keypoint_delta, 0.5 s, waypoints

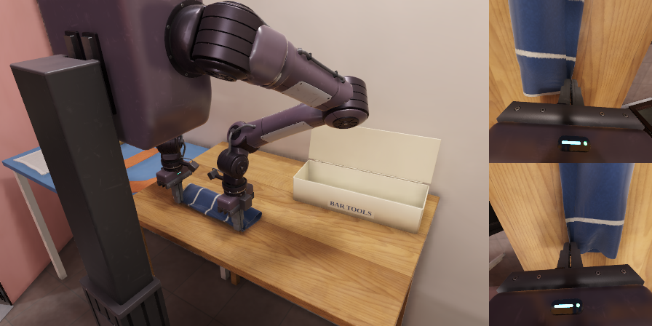R -53 640 801, 1 100 0, 60 0 80, 2. L -256 639 954, 0 100 0, -59 0 -81, 2. Base. Camera 659, -3 48 88, 100 5 0

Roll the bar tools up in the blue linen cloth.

R500500500491500489508500512 L500499500492501489508501511 B500500500
